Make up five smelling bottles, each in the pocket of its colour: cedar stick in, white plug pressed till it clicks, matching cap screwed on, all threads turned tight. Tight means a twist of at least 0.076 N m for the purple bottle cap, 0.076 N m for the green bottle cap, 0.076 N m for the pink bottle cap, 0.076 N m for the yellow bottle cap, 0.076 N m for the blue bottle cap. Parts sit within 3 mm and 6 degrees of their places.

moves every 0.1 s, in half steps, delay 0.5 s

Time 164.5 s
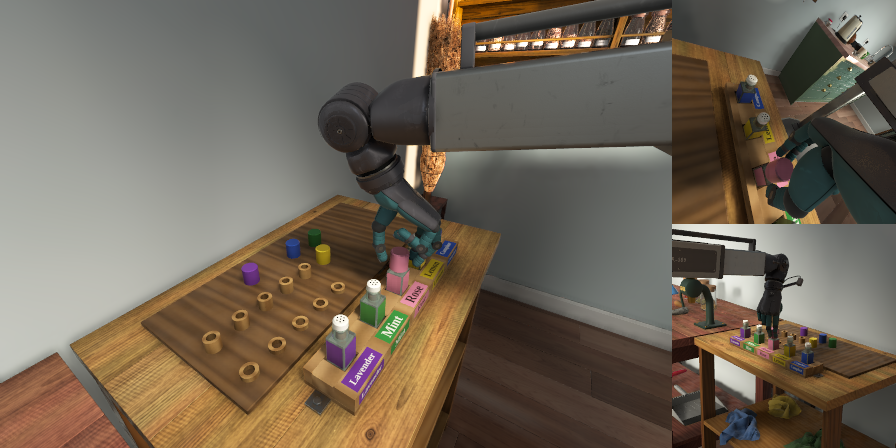C527 R527568355485599496595516526041t515519622i524575623m506576623r492529570l482531562e532511337

R498500504501388502500r500500501
R498500501500388503500
R497502500498388501500
R498500501500388503500
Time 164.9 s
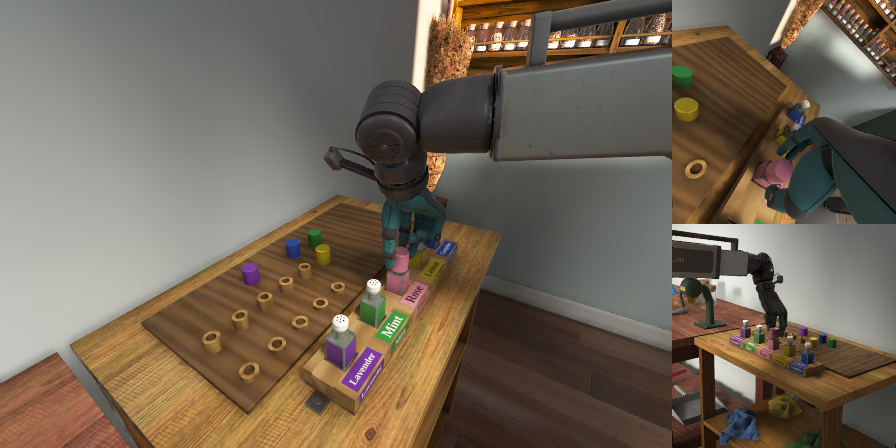C527 R526567355491599487553516583042t515519622i524575623m506576623r491531576l482532567e540511329

R498500501500390503500
R498500501500390503500
R496500501498388504500
R497498500497388502500
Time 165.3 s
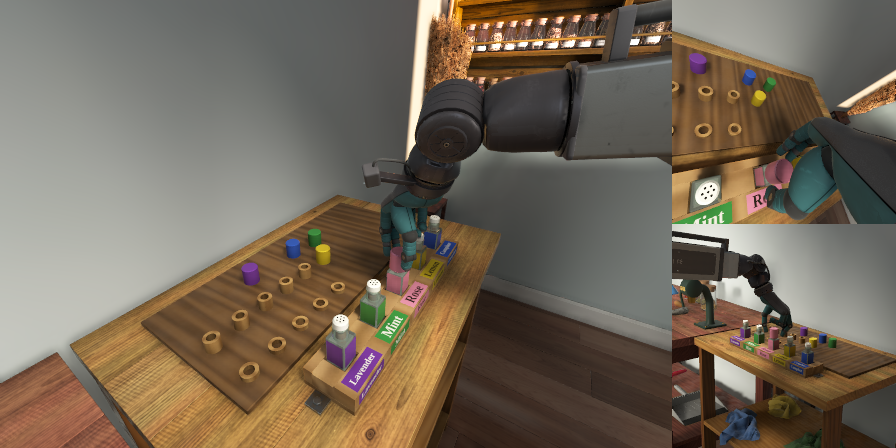C527 R526567355504599484473516595042t515519622i524575623m506576623r491531578l482533570e556510327

R497498500498388501500
R499498498497388502500
R500500500497388502500
R502500499497388502500
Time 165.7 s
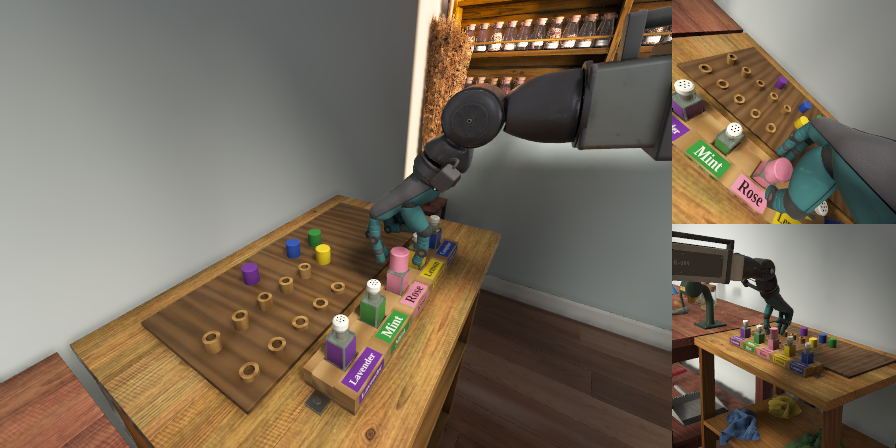C527 R526568355515599493412516544042t515519622i524575623m506576623r491531578l482533570e566510336

R502500499497388500500
R502500499497388500500
R503500500497388500500
R503498500497388500500
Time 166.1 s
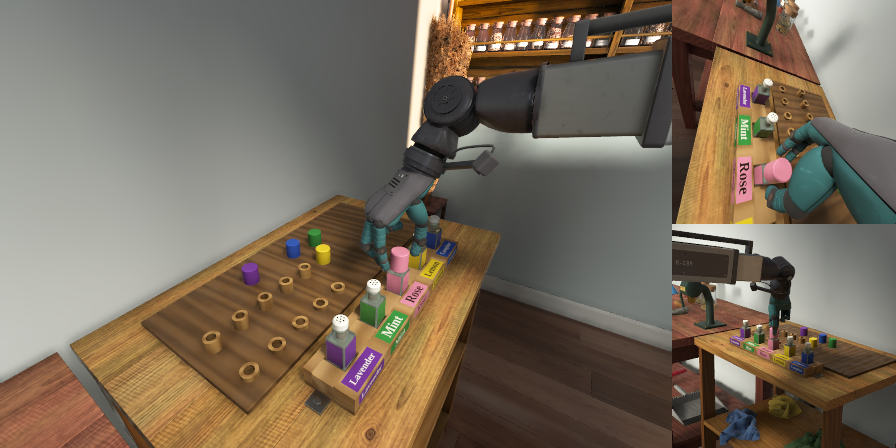C527 R526567355514599508412516455042t515519622i524575623m506576623r491531578l482533570e561511353

R503498500499388498500
R502500503499388498500
R502500503499390498500
R502500503499398498500
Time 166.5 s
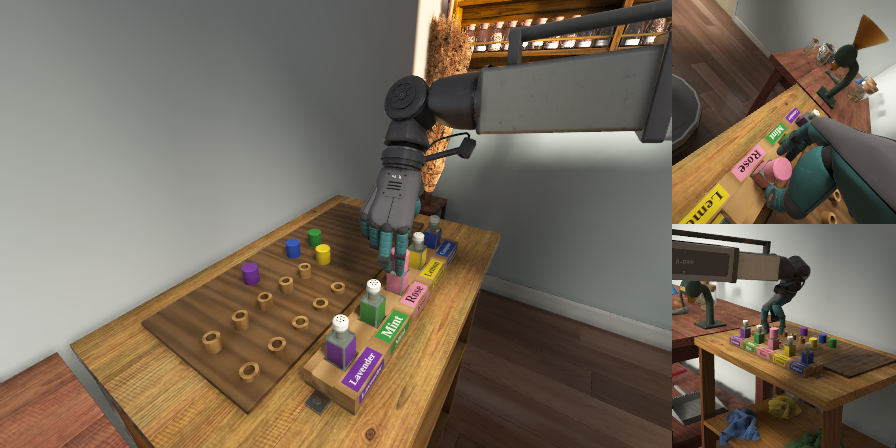C527 R526568355503599516475516404042t515519622i524575623m506576623r491531578l482533570e548511360

R501498502499434498500
hold
hold
hold
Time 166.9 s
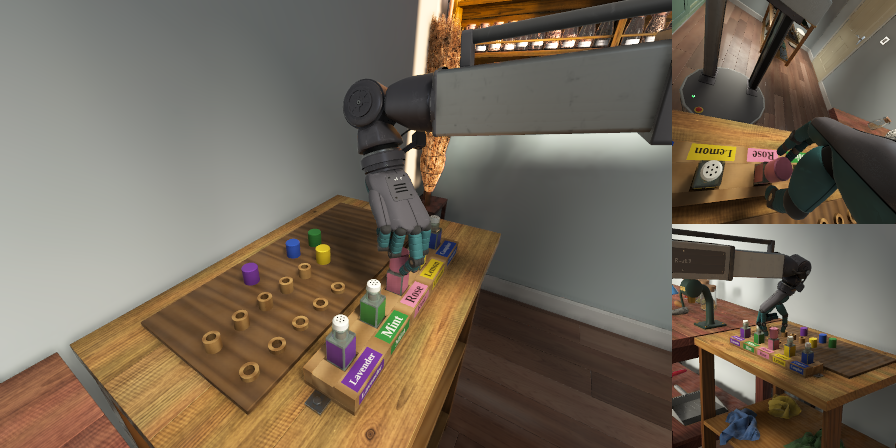C527 R526568355491599513555516418042t515519622i524575623m506576623r491531578l482533570e534511357

R501500502502506499500t500504500i499495500m500497500
R503500500502510499500t500506500i499494500m500495500
R500500500500510500500i500493500m500495500
Rt500505500i500493500m500495500
